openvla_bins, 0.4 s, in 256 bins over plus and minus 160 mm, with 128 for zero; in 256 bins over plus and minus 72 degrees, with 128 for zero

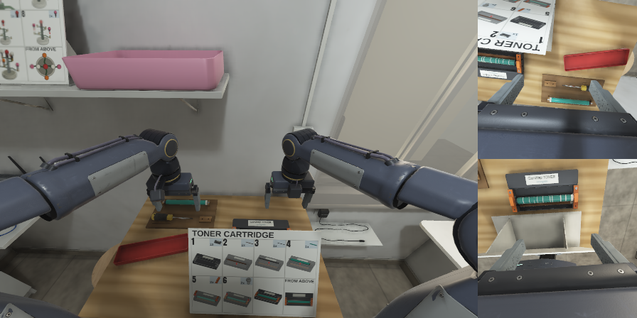R 151 144 550, 0 81 59, 100 0 0, 110. L -188 148 533, 0 81 59, -100 0 0, 110. Base. Camera 764, 0 -81 -59

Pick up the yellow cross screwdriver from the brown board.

128 128 128 128 128 128 255 128 128 128 128 128 128 255 137 147 124
